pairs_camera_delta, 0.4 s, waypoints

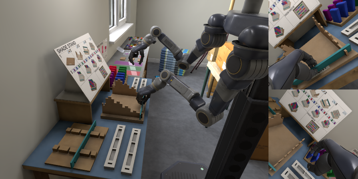R 15 -182 1191, -5 88 47, -100 0 -9, 30, tips 15 24 124, 24 69 125, 6 69 125, -10 40 66, -21 39 60. L 53 81 1098, -11 87 48, 98 17 -7, 0, tips 15 -40 124, 25 -55 125, 6 -54 125, -9 -40 62, -19 -35 60. Base. Camera 644, 5 -88 -47

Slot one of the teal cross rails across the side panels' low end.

R: position x=-1 y=+0 z=+0 grip=+1 thumb thumb_x=+0 thumb_y=+0 thumb_z=+0 middle middle_x=+0 middle_y=+0 middle_z=+0 ring ring_x=+0 ring_y=+0 ring_z=+0 little little_x=+0 little_y=+0 little_z=+0 | L: position x=+11 y=+2 z=-1 rotation rx=-0.1 ry=+0.0 rz=-0.1 grip=+1 thumb thumb_x=+6 thumb_y=-41 thumb_z=-25 index index_x=-6 index_y=+19 index_z=-9 middle middle_x=-2 middle_y=+21 middle_z=-13 ring ring_x=+0 ring_y=+0 ring_z=-1 little little_x=+1 little_y=+0 little_z=+0 | base forward=+0 left=+0 turn_left=+0.0
